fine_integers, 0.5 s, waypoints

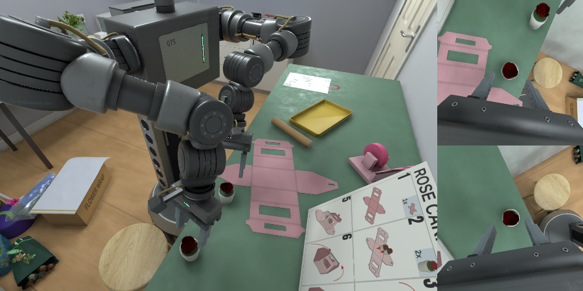R 517 -384 101, 0 -26 -97, -100 0 0, 62. L 466 -182 100, 21 -39 -90, -89 -46 0, 63. Base. Camera 726 -519 585, -49 56 -67, 76 65 -2
51651,-38431,10061,20824,-20790,2754,6176,46611,-18222,9976,24310,-14847,5732,6341,0,0,0

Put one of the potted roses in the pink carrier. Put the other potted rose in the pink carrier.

51642,-38420,10069,20824,-20790,2753,6176,46980,-18535,9725,24575,-14283,5902,6341,-12,0,5
